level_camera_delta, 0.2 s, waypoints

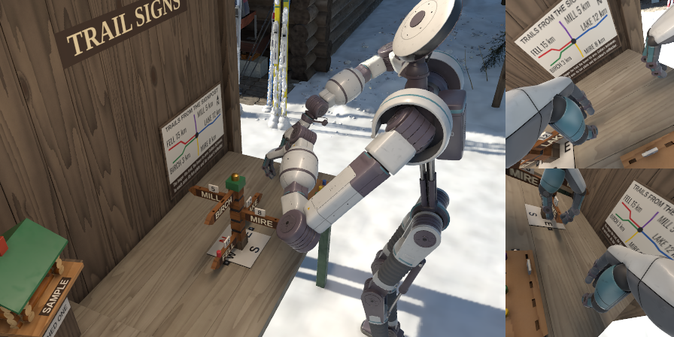R 161 1184 1892, -1 100 -1, -96 -1 -28, 24, tips 21 36 153, 30 80 155, 6 81 155. L 77 1153 1676, -1 100 0, 90 0 -43, 26, tips 21 -35 153, 30 -81 155, 5 -81 155. Base. Camera 1347, -2 56 83, 100 3 0

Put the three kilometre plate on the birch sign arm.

R558510542501524500501t500499500i500501500m500501500 L571573530500500501501t500500500i500500500m500500500 B500500500
